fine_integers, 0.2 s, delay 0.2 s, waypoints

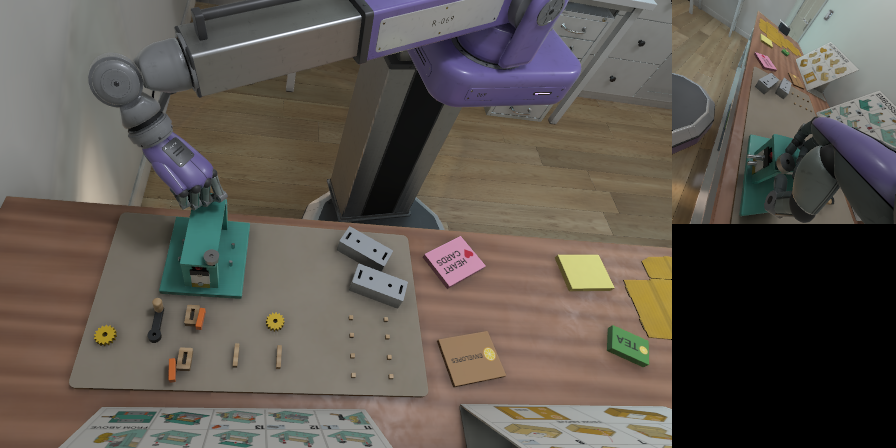R 275 -616 111, 0 -1 -100, 67 75 -1, 13, tips 17 25 104, 17 70 105, 6 36 87, -8 32 78, -18 32 71. Base. Camera 785 -605 766, -53 28 -81, 23 96 18
27471,-61578,11118,11204,29348,-186,1323,1672,2505,10367,1735,7029,10531,634,3628,8655,-831,3167,7831,-1843,3219,7085,0,0,0

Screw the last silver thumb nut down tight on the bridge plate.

27566,-61550,11177,6046,30845,32,1218,1678,2512,10366,1686,6970,10515,617,3576,8706,-832,3161,7800,-1822,3225,7123,59,-22,-1
